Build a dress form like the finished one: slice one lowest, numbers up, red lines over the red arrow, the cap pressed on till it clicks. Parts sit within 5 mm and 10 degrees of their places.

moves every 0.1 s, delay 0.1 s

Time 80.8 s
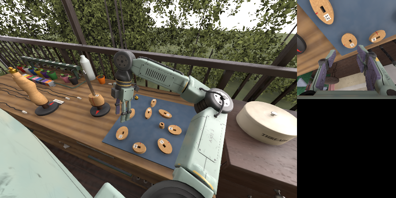C541 R471596331489596474579492439056e561563320

R512503484506463496500e497475495
R513503484503463498500e499486496
R513503483500462500500e499491497
R512503483497463500500e499491497
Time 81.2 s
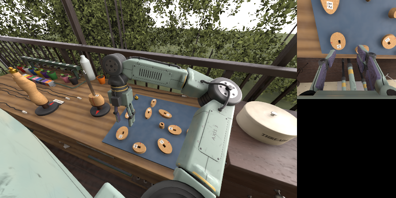C541 R476597325504597478598492483056e560555319

R512503484494463499500e497493500
R512503484492464498500e493491501
R512503484490465497500e491493503
R512502484490464495500e487495506
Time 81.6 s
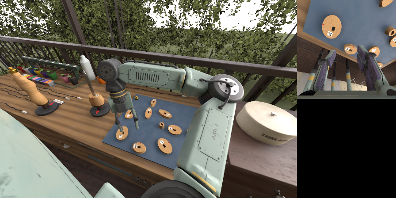C541 R482599318519595475593491536056e559552318

R512502485491465493500e485489505
R512503485492465493500e484491505
R513504484494465493500e486499507
R512510485496467494500e489505508
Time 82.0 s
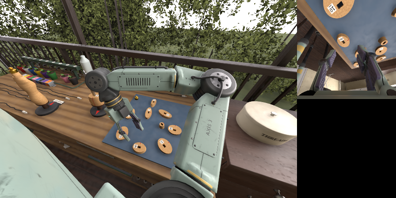C541 R487600312540589479561491579056e553549320

R511515486498470496500e493501504
R508521489499479498500e497495500
R505522494500489499500e499491497
R502514497e499494498
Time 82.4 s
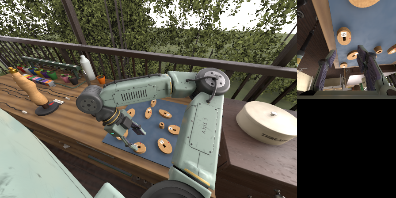C541 R491607306550586494527491596056e550549322

Re500498499
R500500500
hold
R500502500
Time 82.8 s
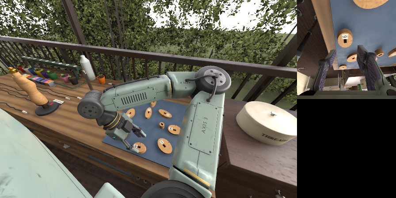C541 R491609306550586495526491596056e550547321

R499511500
R499520500500499500500e497510506
R499523500e496509506
R499520500e497509505
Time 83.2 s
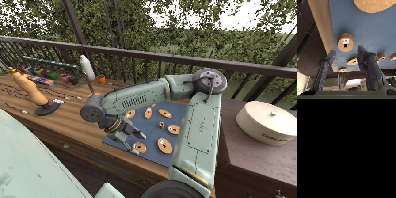C541 R491615306551586495525491596056e549550323

R500512500e499505502
R500504500
hold
R500499500500500500485
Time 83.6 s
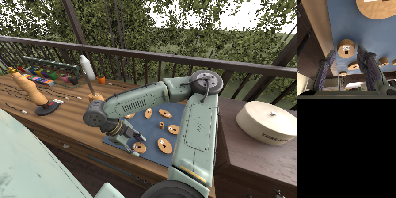C541 R491619306550586495525491596056e548552324

R500500500
hold
hold
hold
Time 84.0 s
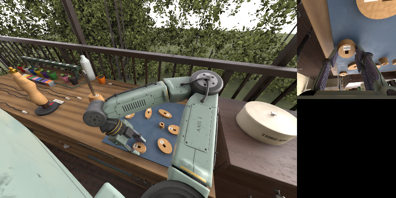C541 R491619306551586495525491596045e548552324

hold
R500500500500500500493
R500500500500500500504
hold
hold
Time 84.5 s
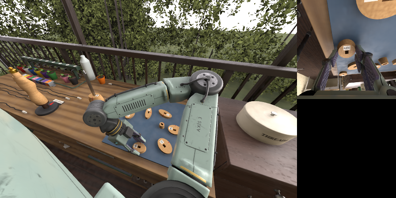C541 R491619306551586495525491596045e548552324

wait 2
R498486499
R493472497500501500500
R480464490500504500500e483478499
R466463482499510500500e467473501
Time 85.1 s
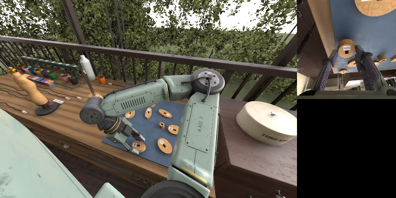C541 R490614305550586495526491596045e547549323

R454470476499520500500e458480505
R447476475500529500500e457494510
R449480480500534500500e466507512
R452480486499537501500e476515512
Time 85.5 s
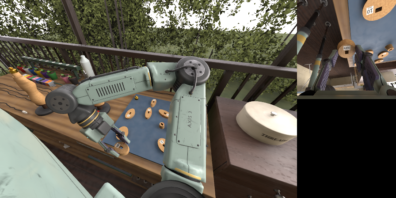C541 R472600296547586482550491586045e531541325

R455476494499539501500e485512508
R457473502500540500500e490510506
R462470511500540500500e495513506
R468469520500538501500e502509503
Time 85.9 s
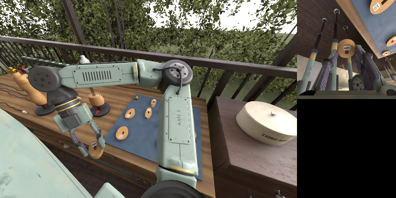C541 R453590293530586460588491547045e523546329

R475468529499539501500e509507501
R483468534500539500500e514501498
R489470539500539500500e518502498
R493472541500538500500e520499496
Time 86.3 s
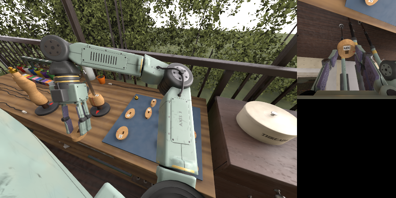C541 R441576304504586450599491492045e526548329

R496473543500538500500e520500496
R499474543501538500500e519497494
R500474544500538500500e517498494
R500474544500538500500e512499496
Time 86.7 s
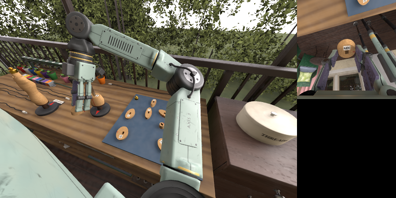C541 R439564322476586456579491440045e534548327

R500474544500538500500e510495495
R499474545501539500500e507492494
R495476547501537500500e499489495
R488478551501536500500e487489499
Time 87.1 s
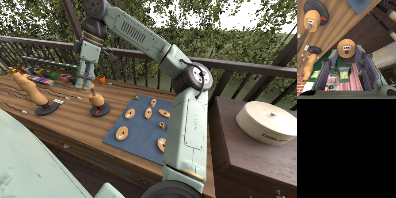C541 R439552344454586478528491405045e537544325

R477483552501530500500e471491504
R469489550501522500500e459495507
R469496538501513500500e458500507
R476500525501506500500e467502505
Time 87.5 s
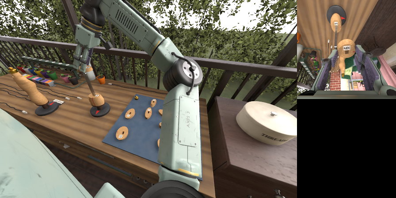C541 R431546363450586496492490401045e526542326

R487501512
hold
hold
hold
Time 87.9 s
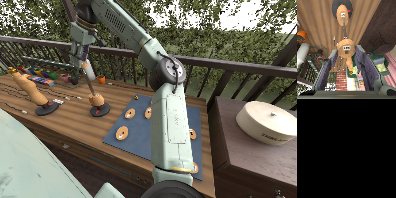C541 R424545370449586499487491401045e517542328

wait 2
R499501500
hold
R499500500
hold
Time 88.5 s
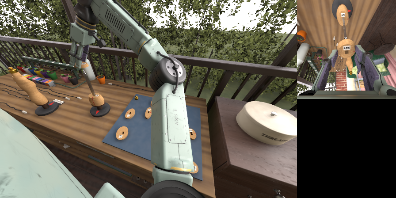C541 R424545369449586499487491401045e517543328

hold
hold
R500510499
R500519499
R501520500
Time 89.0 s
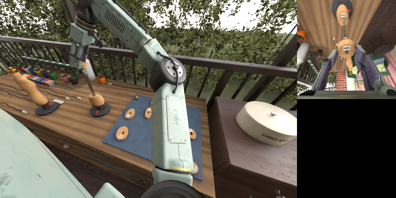C541 R424547369450586499487491401045e518543328

R500516500
R500514499
R500517500
R500525500e511512503
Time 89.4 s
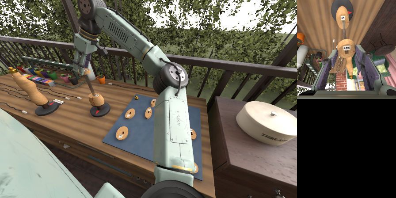C541 R424554369449586499487491401045e521548330

R500535500e514517504
R500544500e515523505
R500549500e515527505
R500550500e513528505
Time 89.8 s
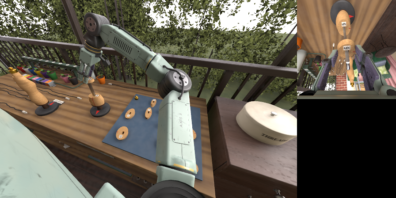C541 R424568369450586499487491401045e526555332

R500546500e511526504
R500535500e509520502
R500524500e505512501
R500511500
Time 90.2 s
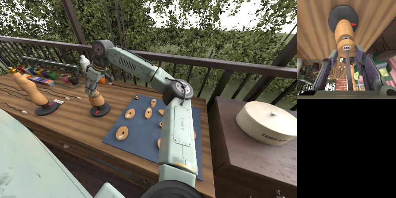C541 R424588369449586499487491401045e532567333

R501504500
hold
hold
R500500500500500500512
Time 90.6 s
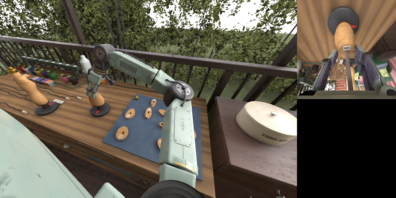C541 R424590369449586499487491401045e532567333

hold
hold
hold
hold
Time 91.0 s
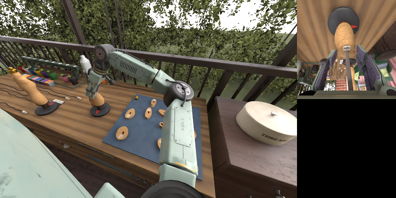C541 R424590369449586499487491401055e532567333

hold
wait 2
R514498498
R529496495
R546495490500499500500e540503488
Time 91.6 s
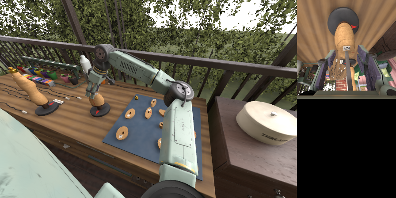C541 R426590369449586499487491401057e534567333

R554495483500498500500e549504482
R556498470499493499500e550509479
R553502458499487497500e544512479
R548505452500479494500e533510482
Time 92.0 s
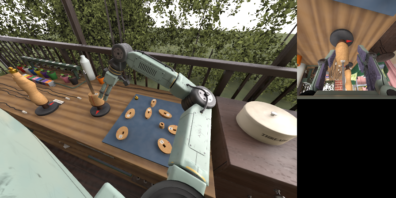C541 R447588361449586497491492401057e553570326

R547507451500473490500e524504485
R550508452501470486500e518497487
R553507457503469484500e518484484
R557508460505468485500e528469471
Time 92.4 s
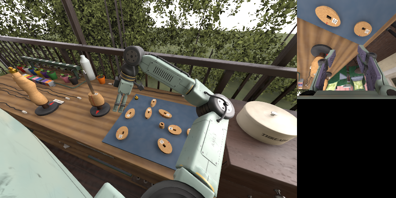C541 R468590341464592484524492403057e566572319

R561508464505468488500e534458458
R562507471502469493500e536470453
R563508476499469498497e536480448
R565508482494470503500e533488447
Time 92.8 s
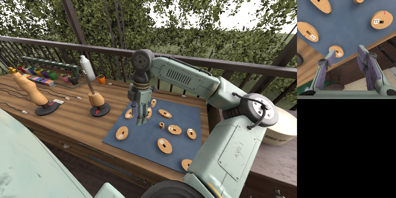C541 R494594327488597480563492423057e580560303

R566507487490471506500e526492452
R568507492486471507500e517488459
R569507497485471506500e508485471
R568506503487472504500e501480481
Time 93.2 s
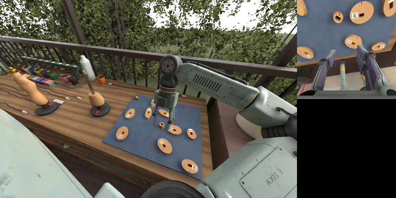C541 R521597321492593464590491457054e592555282

R566507507490475502500e498481488
R561511509495481500500e500491491
R553517509498487499500e502499492
R534522506499493499500e503504496
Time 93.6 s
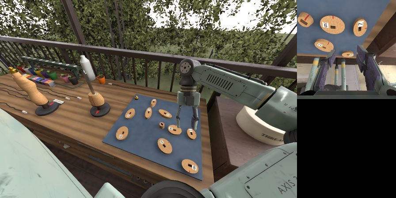C541 R549601323503587450599492492054e592550275

R516524504500497499500
R505517502
hold
hold
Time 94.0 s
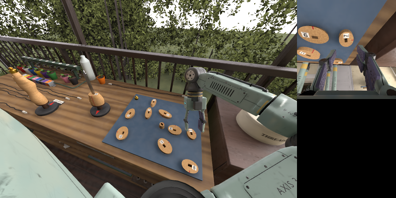C541 R558609325506586449600492498054e594553274

hold
hold
R501511501500499500500e498496501
R502521502e497494502
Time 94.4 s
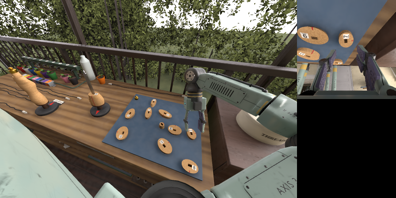C541 R558610325507586450600491498054e594553274

R502524501e499499502
R501520501e501504502
R500512500
hold
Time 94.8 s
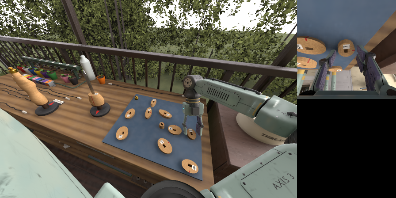C541 R559619325507586450600491499054e593553276

hold
R500499500500500500486
hold
R500500500
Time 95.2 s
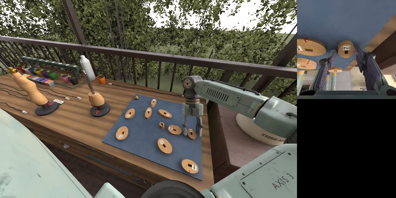C541 R558619325507586450600491499051e594553276

hold
R500500500500500500493
hold
hold
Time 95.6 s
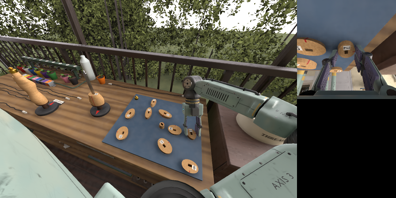C541 R558619325507586450600491499043e594553276

hold
R498487500
R494473499
R481461496500502500500e492477498
R466458492500505500500e488472500
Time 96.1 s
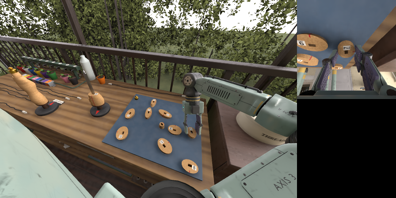C541 R557614325507586450600491499043e593551275

R452462491500510500500e486473504
R442468492499515500500e488485511
R439471497499520501500e492499517
R439471503499523501500e496514525
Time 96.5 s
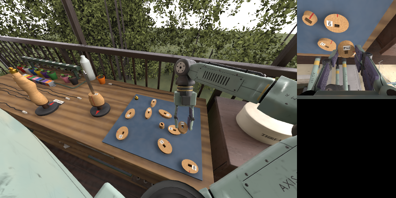C541 R539598322501587450598490486043e588541277

R441471510500525501500e495516529
R442471515500526501500e490512530
R444471521499526501500e485509532
R445471527499526501500e482509534
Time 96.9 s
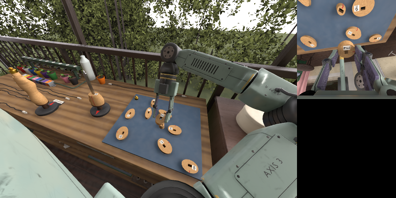C541 R514585325484587453587491452043e584545288

R446470530500526501500e479510536
R445470531501527501500e476510536
R446471530500526501500e473508534
R446471531500526501500e470501530
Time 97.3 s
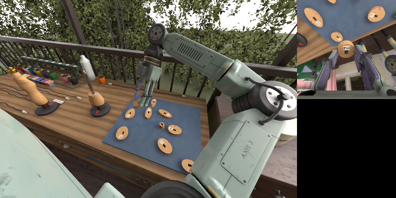C541 R491572336468587462564491424043e575548303

R447471531501526501500e468496526
R446470531501527501500e464495526
R446471531501527501500e460497526
R447472531501526501500e458492521
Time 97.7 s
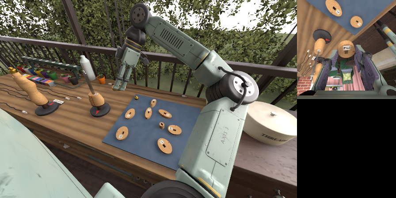C541 R468560349456586477532491406043e560547315

R444474531500525501500e452489520
R443478530501522500500e448491518
R443487527501516500500e445495516
R444493523501511501500
